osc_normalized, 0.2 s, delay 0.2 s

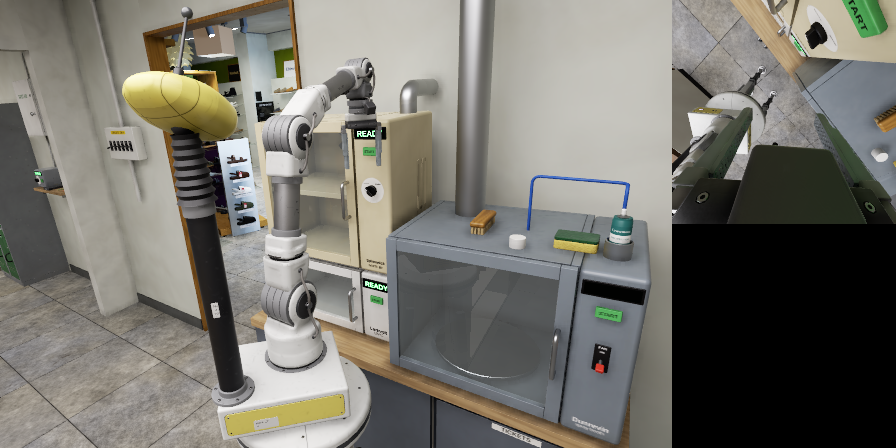R 294 -251 223, 0 0 -100, 0 -100 0, 80. Camera -801 -1 421, 94 -14 -32, -17 -98 -7

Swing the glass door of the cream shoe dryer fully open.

[0.043, 0.003, -0.025, -0.049, -0.030, -0.028, -1.00]
